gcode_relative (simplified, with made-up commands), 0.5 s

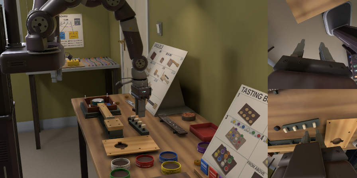R 436 -247 94, -1 1 -100, 6 -100 -1, 25. L 128 408 137, 0 0 -100, -54 -84 0, 50. Base. Camera 40 -1588 549, 26 94 -24, 96 -27 -3

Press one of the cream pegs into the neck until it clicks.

T1 G91 G1 X6.8 Y-5.5 Z-13.4 A-0.3 B0.0 C0.3 S24.8
